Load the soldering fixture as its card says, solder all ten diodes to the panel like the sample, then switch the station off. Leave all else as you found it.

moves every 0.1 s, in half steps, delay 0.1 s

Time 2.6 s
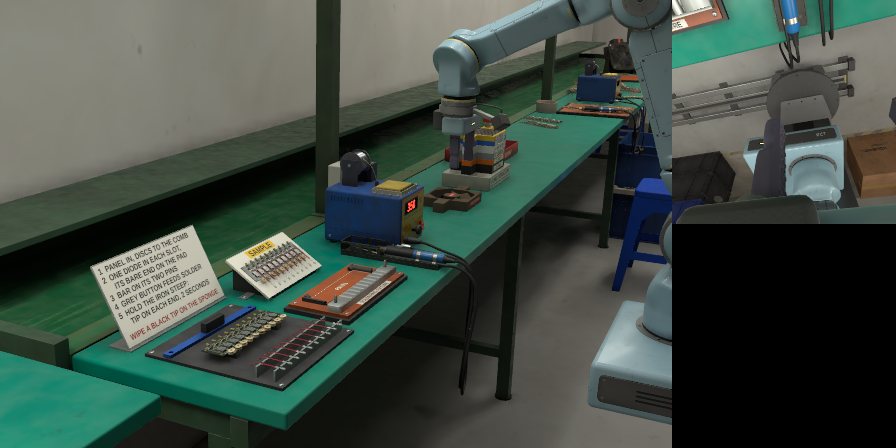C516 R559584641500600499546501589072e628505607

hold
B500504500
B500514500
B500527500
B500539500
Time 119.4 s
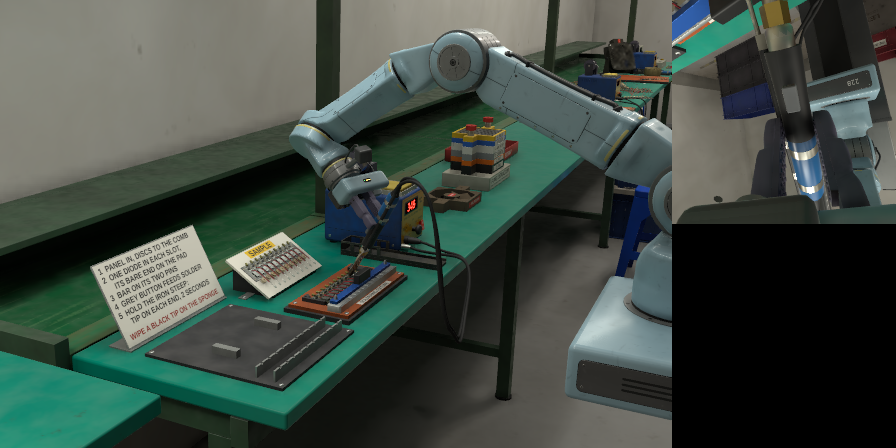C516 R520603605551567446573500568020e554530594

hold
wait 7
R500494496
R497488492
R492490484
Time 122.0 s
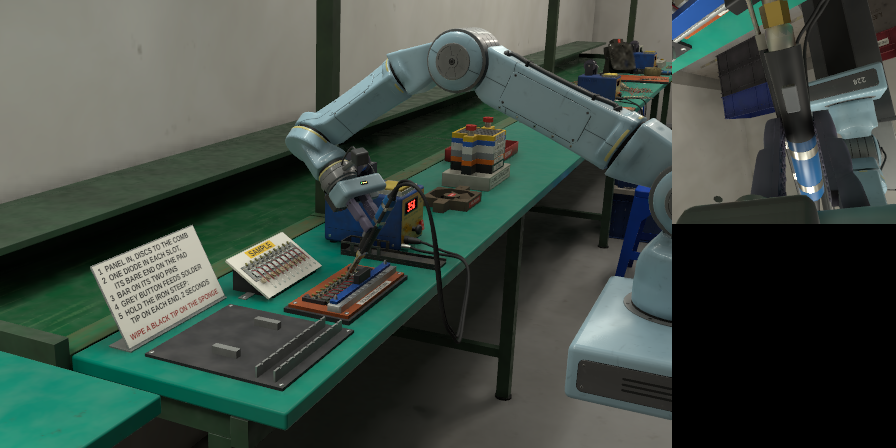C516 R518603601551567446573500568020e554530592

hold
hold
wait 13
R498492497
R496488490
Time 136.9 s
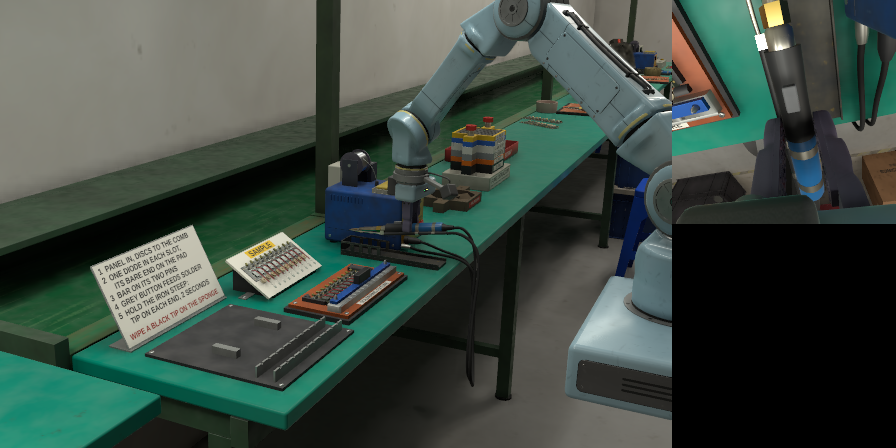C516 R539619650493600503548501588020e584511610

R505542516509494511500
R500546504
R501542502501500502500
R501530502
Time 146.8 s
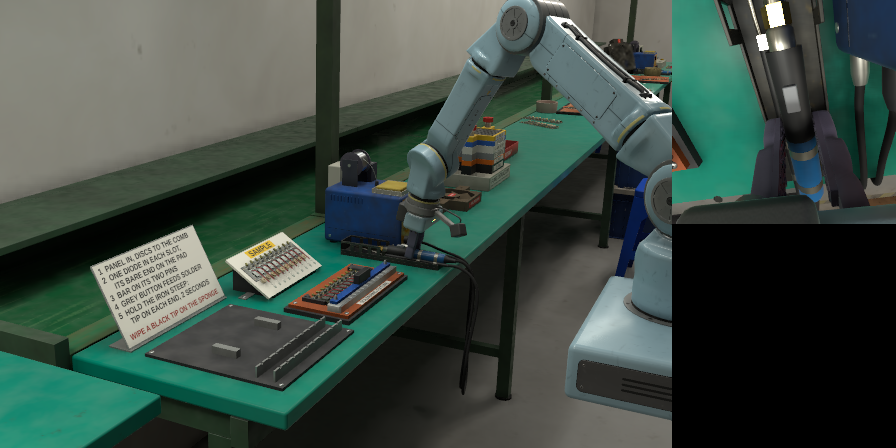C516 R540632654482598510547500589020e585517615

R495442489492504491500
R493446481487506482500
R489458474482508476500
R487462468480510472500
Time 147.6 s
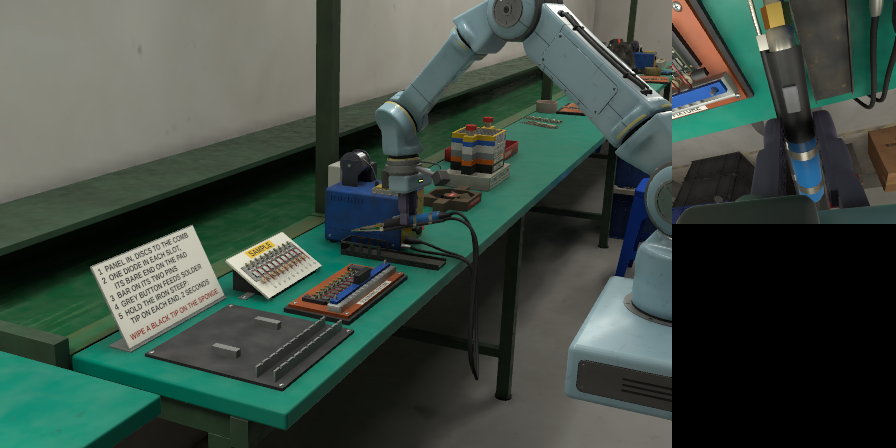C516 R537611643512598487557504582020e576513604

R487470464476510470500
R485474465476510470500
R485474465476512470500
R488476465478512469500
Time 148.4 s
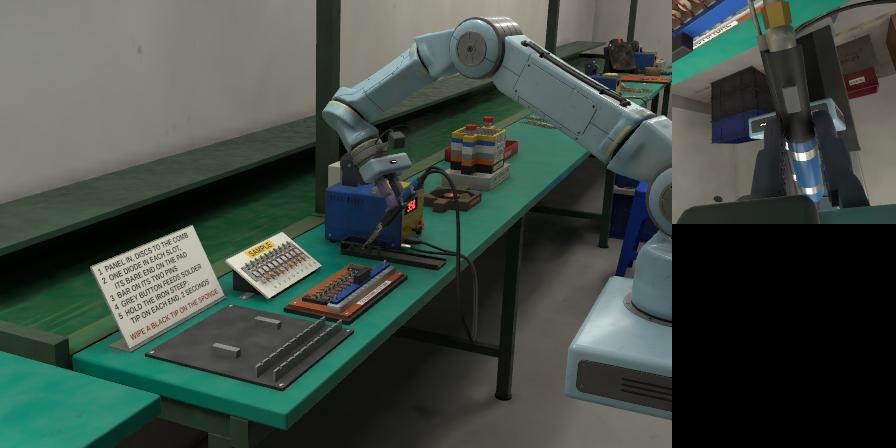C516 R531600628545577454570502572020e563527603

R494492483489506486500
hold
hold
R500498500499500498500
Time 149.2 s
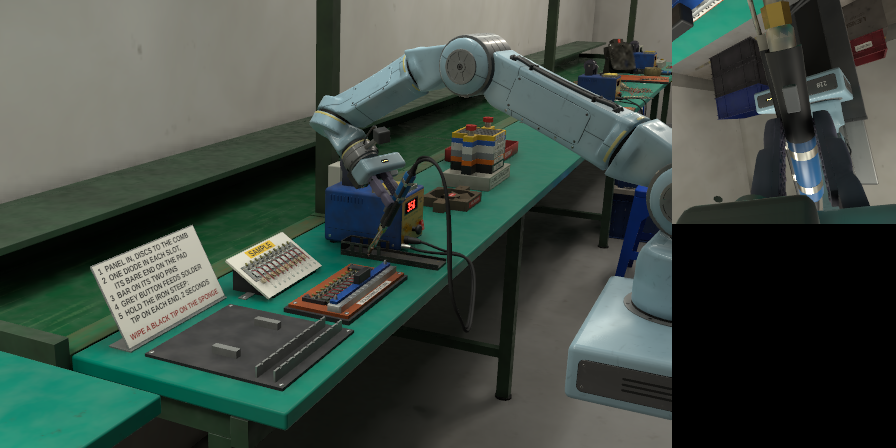C516 R529598625551567446573500568020e560533603

hold
R495500489
R489500474
R477500453
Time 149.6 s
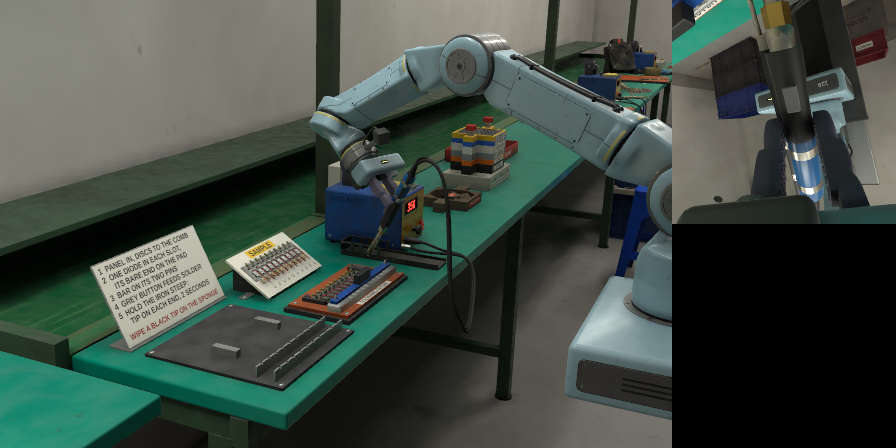C516 R528598623551567446573500568020e560532603

R469500435
R460502421
R458502418
R460502421498500501500
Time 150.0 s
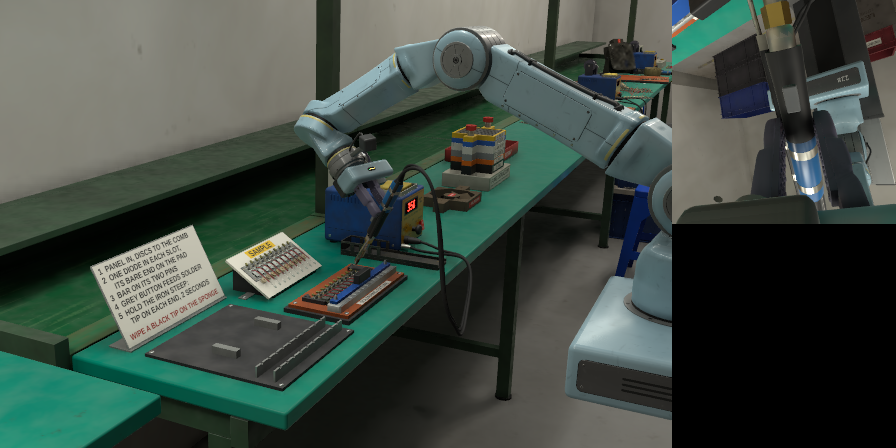C516 R520599606551567446573500569020e555529594

R468504430
R476508451
R485512472
R494508490
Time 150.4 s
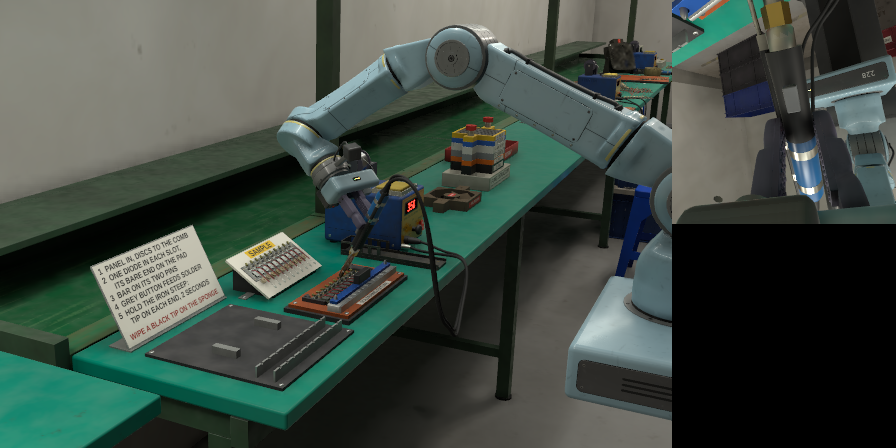C516 R514601595551567446573500569020e552529588

R500502496
hold
hold
hold
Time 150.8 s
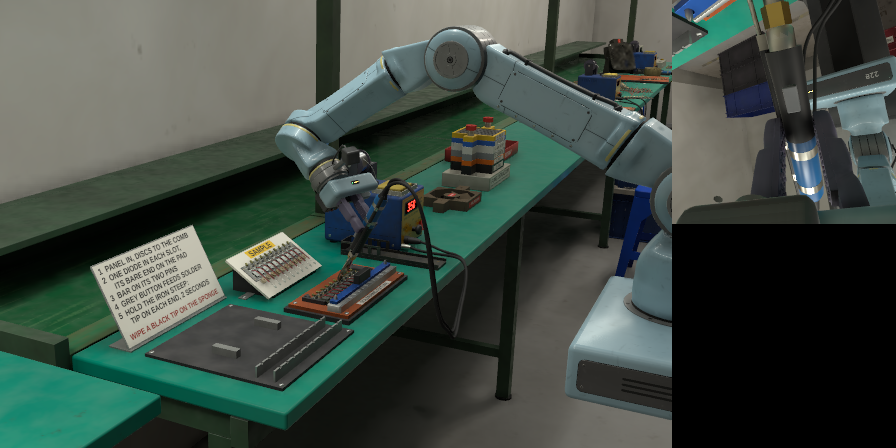C516 R514601594551567446573500569020e552529588

hold
hold
R500502500499502498500
R498506501
R498508501
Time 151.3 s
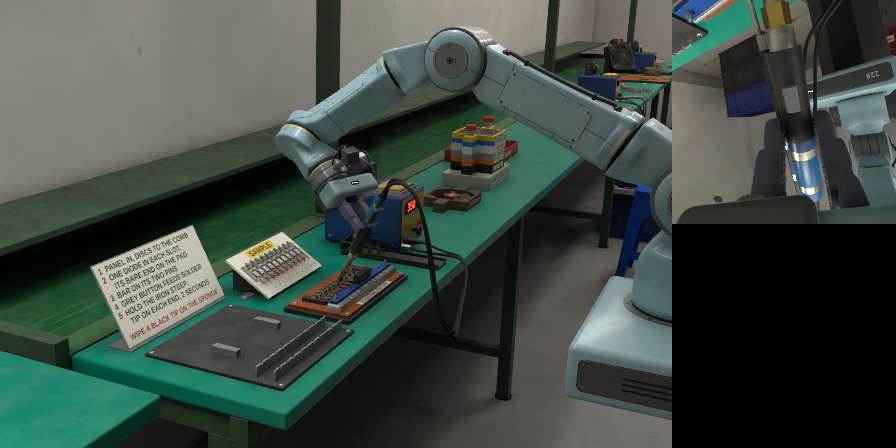C516 R514602594551567445573500568020e551529588

hold
R501502497
hold
hold
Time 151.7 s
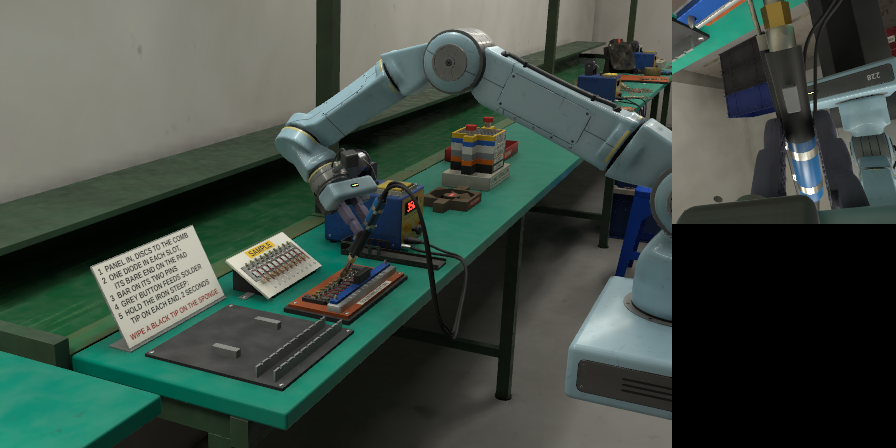C516 R514602594551567445573500568020e551530588

hold
hold
hold
hold
hold
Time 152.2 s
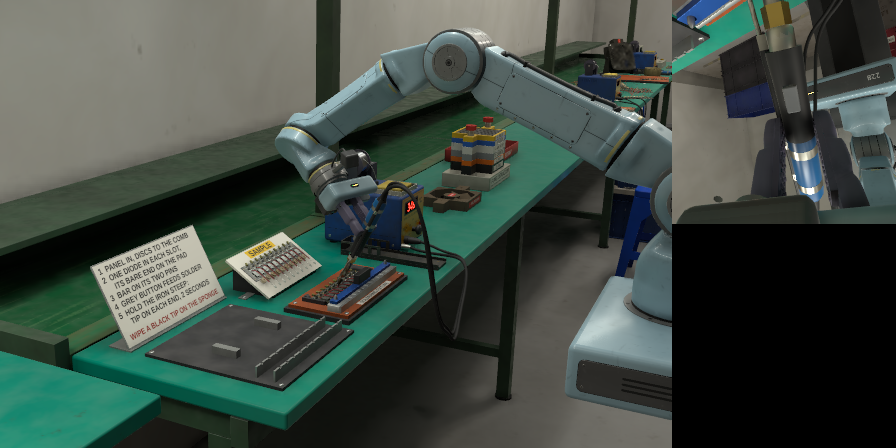C516 R514602594551567445573500568020e551530588

hold
hold
hold
hold
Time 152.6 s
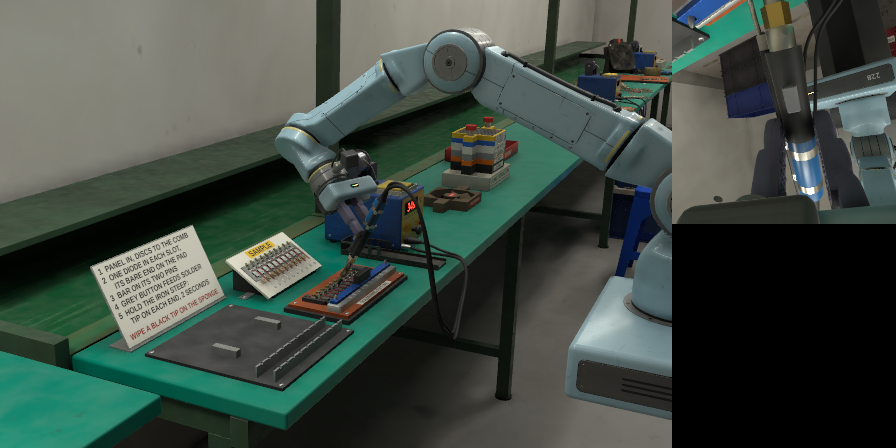C516 R514602594551567445573500568020e551530588

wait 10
R499494498
R497488492
R492492484
R491500478
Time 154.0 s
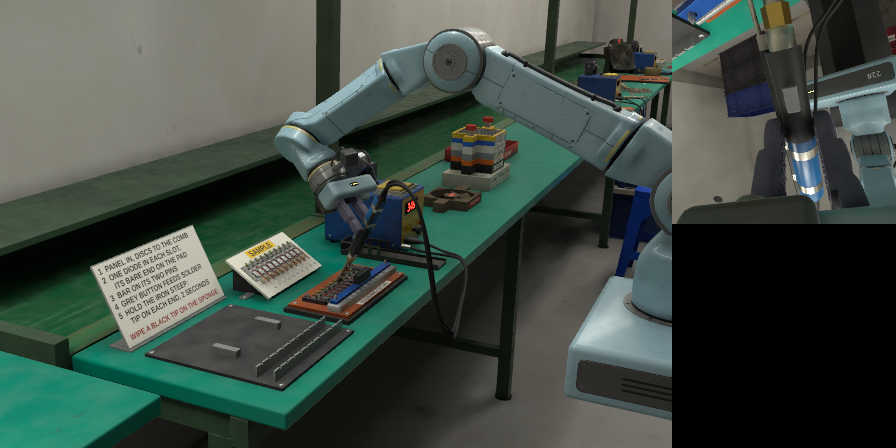C516 R514601593551567445573500568020e551529587

R493506485
R499508494
R500506500
hold
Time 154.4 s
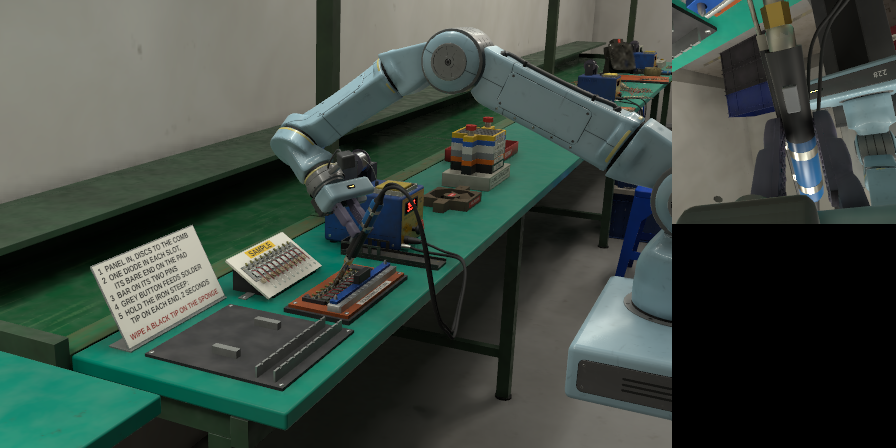C516 R512602590551567445573500568020e550529586

hold
hold
hold
hold
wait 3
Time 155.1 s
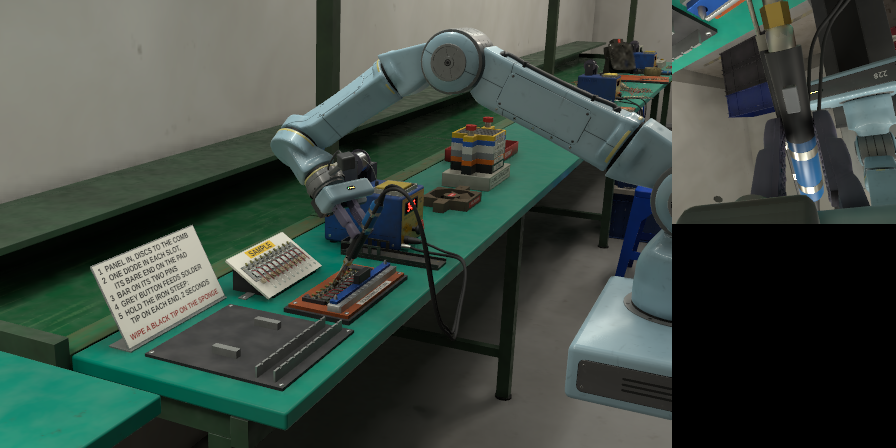C516 R512602590551567445573500568020e550530586

hold
hold
hold
hold
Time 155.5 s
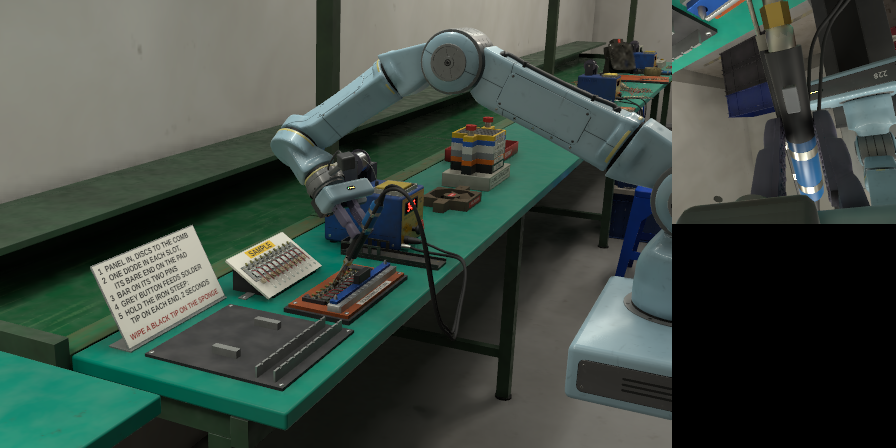C516 R512602590551567445573500568020e550530586

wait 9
R498494497
R497488492
R494492483
R491500478
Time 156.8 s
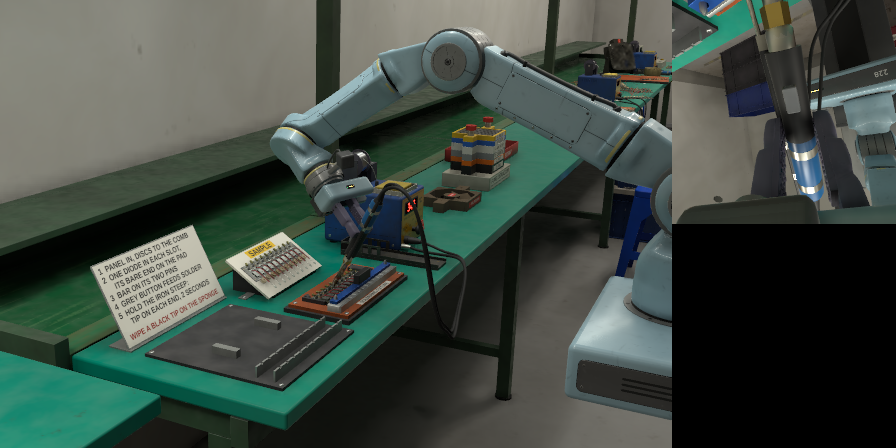C516 R512601589551567445573500568020e550529585

R492506484
R499508494
R500506500
hold
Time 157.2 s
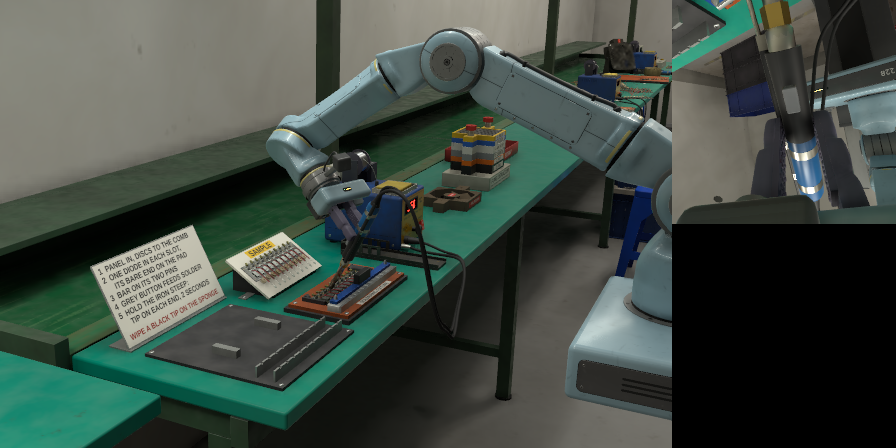C516 R511603587551567445573500568020e549529584

hold
hold
hold
hold
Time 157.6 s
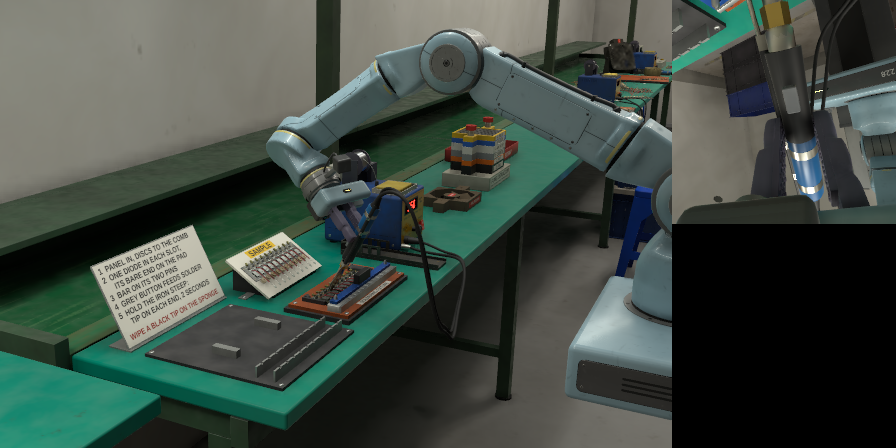C516 R511603587551567445573500568020e549530584

hold
hold
R502500499
hold
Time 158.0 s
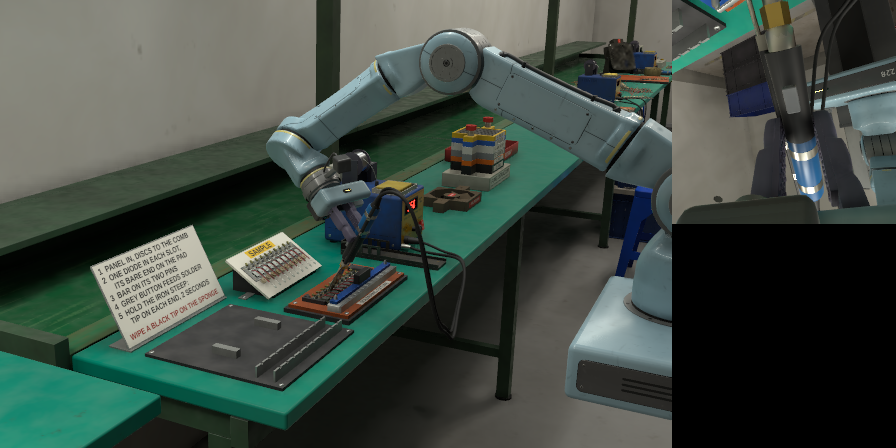C516 R511603587551567445573500568020e549529584

R500500500
hold
hold
hold
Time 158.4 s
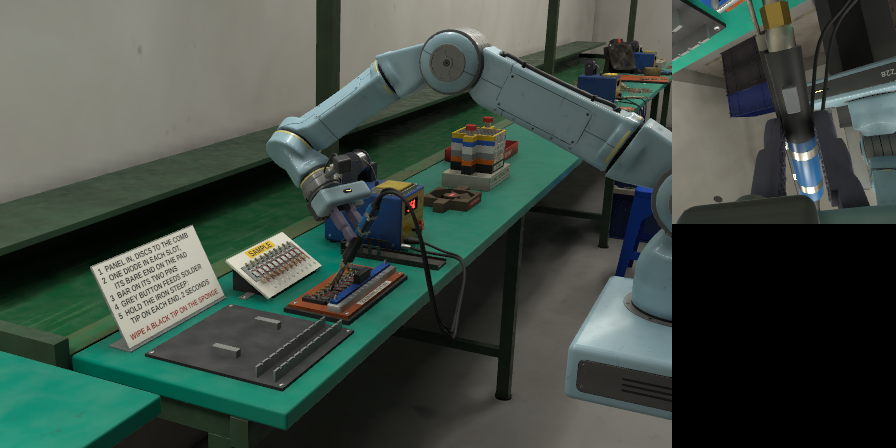C516 R511603587551567445573500568020e549529584

hold
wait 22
R498494497
R497488492
R492490484
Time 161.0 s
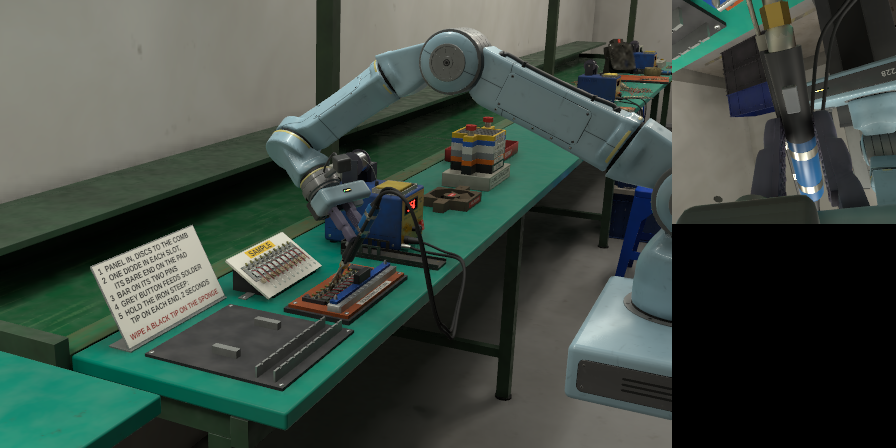C516 R511602586551567445573500568020e549529584

R489498479
R492506484
R497508492
hold
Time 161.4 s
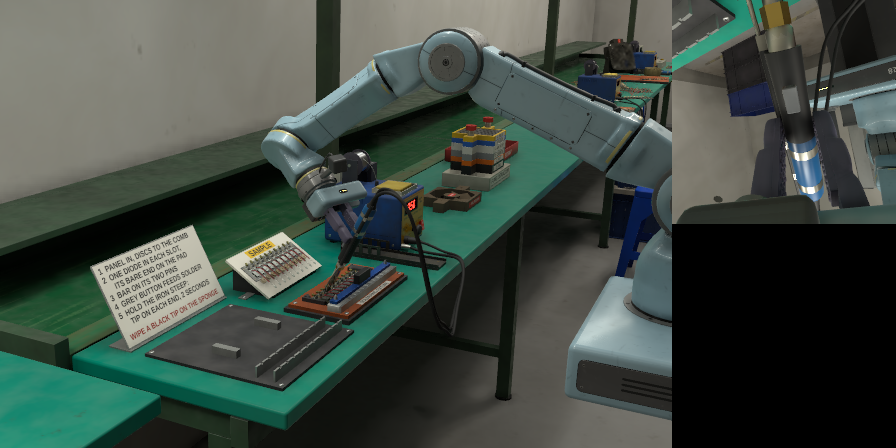C516 R509602583551567445573500568020e548529582

R500502500
hold
hold
hold
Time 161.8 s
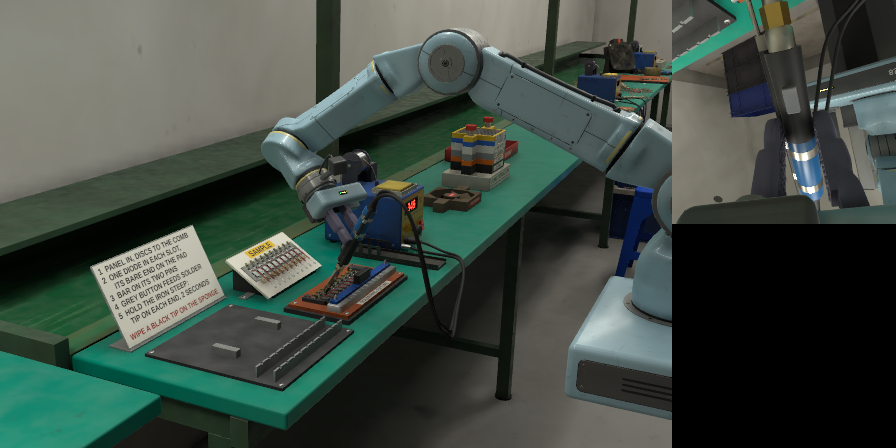C516 R509603583551567445573500568020e548529582

hold
hold
hold
hold
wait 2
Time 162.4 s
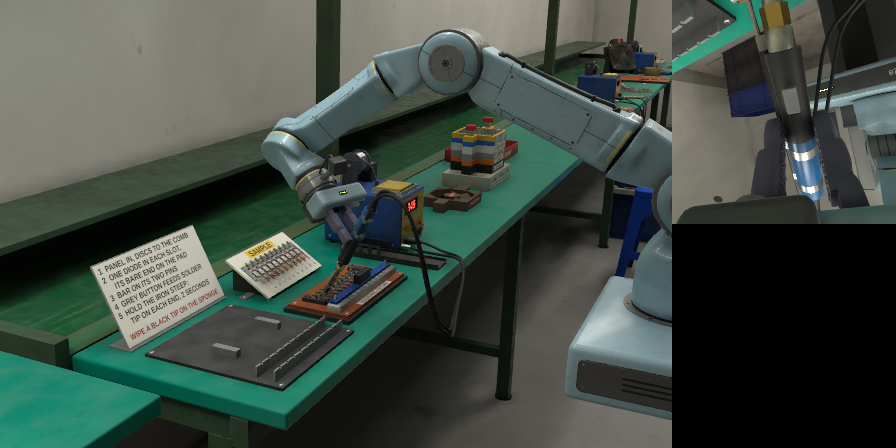C516 R509603583551567445573500568020e548529582

hold
hold
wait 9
R498492497
R497488492
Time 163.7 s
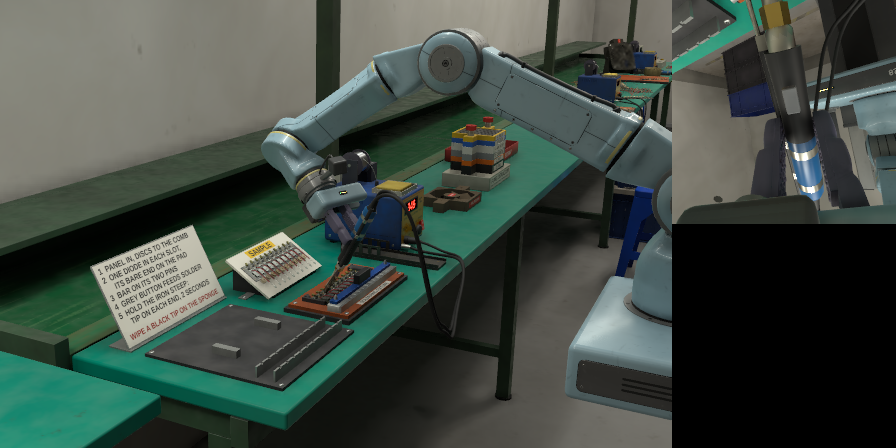C516 R509603583551567445573500568020e548529582

R492492484
R489500479
R492508484
R497508492
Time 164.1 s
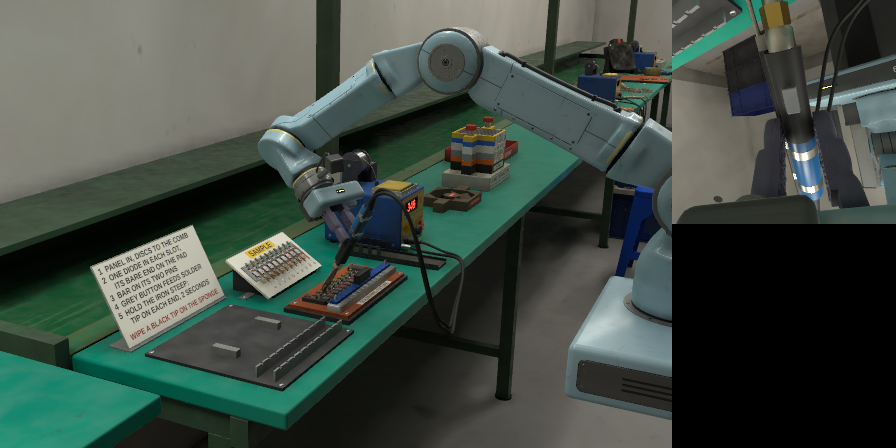C516 R508602580551566445573500568020e548529580

R500506500
R500502500
hold
hold
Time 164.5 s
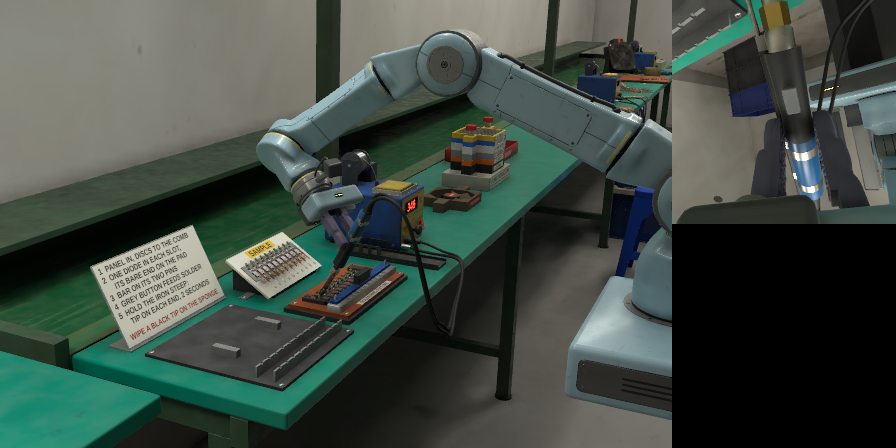C516 R507603579551567445573500568020e547530580

hold
hold
hold
hold
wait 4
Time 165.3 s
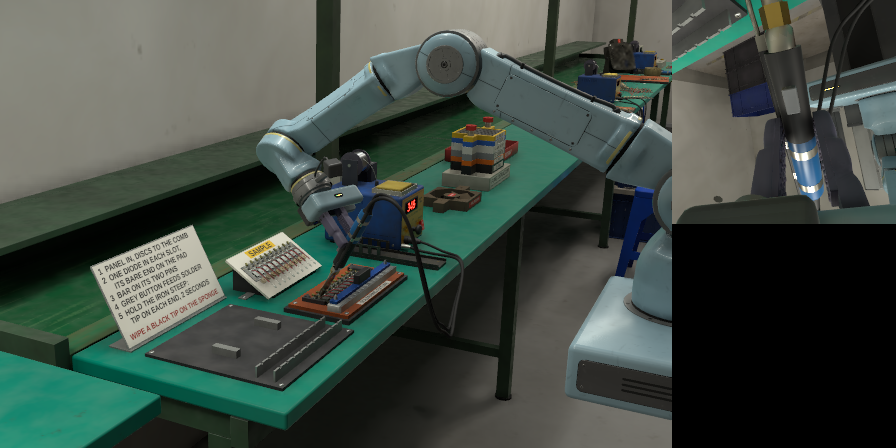C516 R507603579551567445573500568020e547530580

hold
hold
hold
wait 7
R500488500
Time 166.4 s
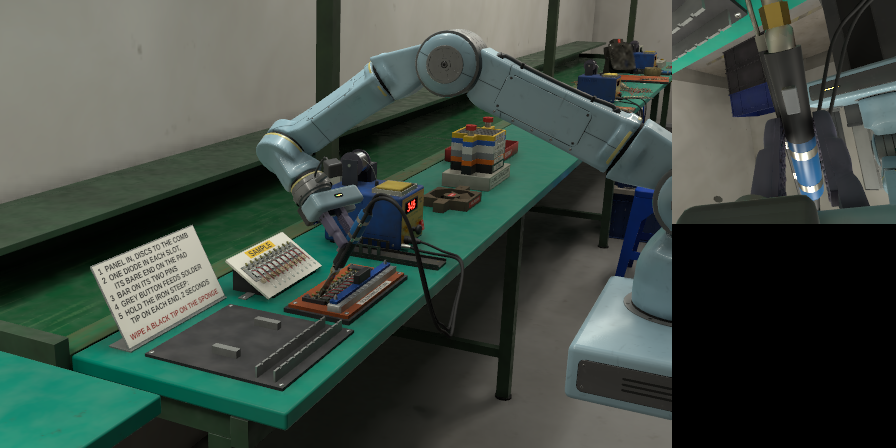C516 R507603579551567445573500568020e547530580

R502478503
R510478520
R518486536
R530492559
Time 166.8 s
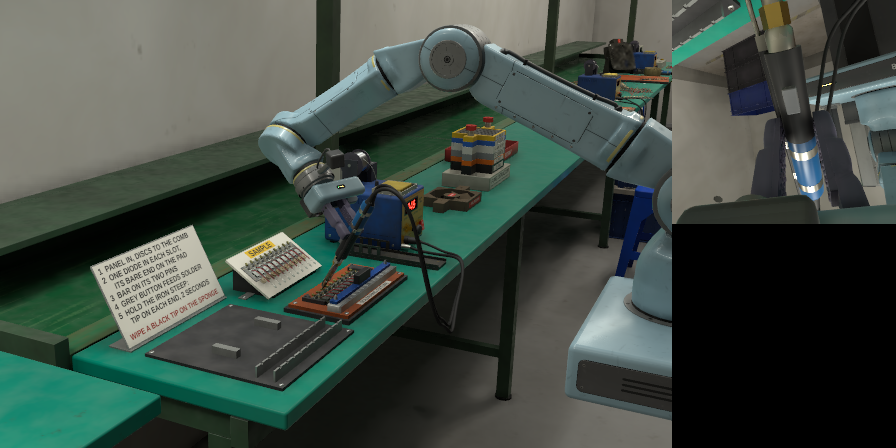C516 R509599583551567445573500568020e549528582

R541496576
R546498585
R544498586
R545498587
